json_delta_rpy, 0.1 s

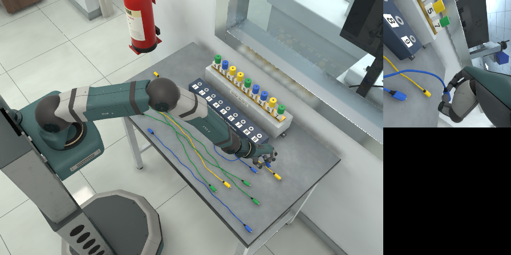R 612 -459 904, 5 -46 -89, 96 -23 18, 3, tips 18 34 106, 18 59 108, 6 45 63. Base. Camera -37 -758 2125, 37 43 -82, 75 -66 -1

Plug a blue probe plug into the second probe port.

{"arm": {"position": {"x": 12.1, "y": 22.1, "z": 10.9}, "rotation": {"roll": 3.2, "pitch": -3.2, "yaw": -1.4}, "grip": 0.00, "thumb": {"thumb_x": 0.7, "thumb_y": 1.1, "thumb_z": -1.0}, "index": {"index_x": 0.9, "index_y": -1.0, "index_z": -1.0}}}
